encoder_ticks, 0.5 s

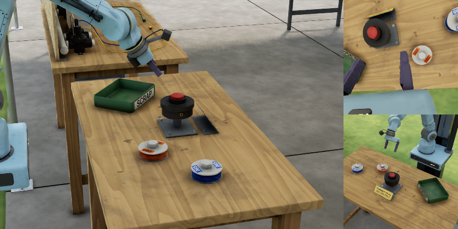R joints 29 14 16 108 13 29 142, 587 -101 254, 59 7 -81, 2 -100 -7, 72. Torso joints 503. Camera 250 -1675 837, 22 89 -41, 97 -24 0
2379,2212,2234,3280,2197,2379,3665,72,503

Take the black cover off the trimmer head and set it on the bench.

2395,2266,2378,3284,2323,2210,3535,72,503
